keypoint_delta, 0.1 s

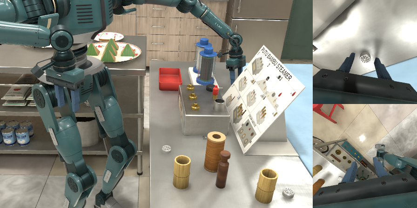R -254 476 879, 0 100 0, -87 0 49, 47. L 426 657 1518, 14 98 -14, 69 0 72, 58. Base. Camera 676, 1 47 88, 100 -3 0

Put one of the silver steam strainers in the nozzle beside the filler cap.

R500500500 L500504500500500500500500500
